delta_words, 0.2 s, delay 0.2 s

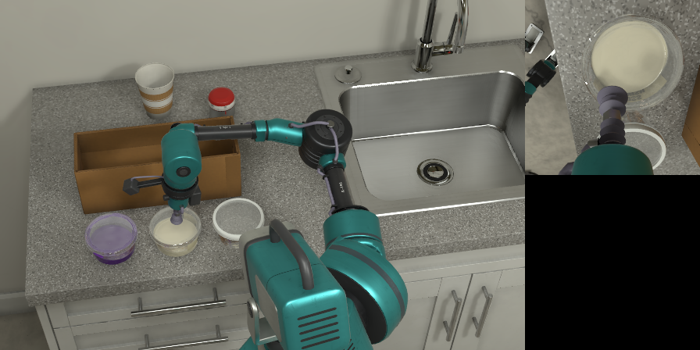R -175 1335 1113, -13 99 2, -35 -7 93, 40. Camera 1427, 0 73 68, 100 0 0

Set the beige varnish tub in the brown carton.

R left 3 up 3 away 20 tipaway 7 ccw 1 tipleft 2
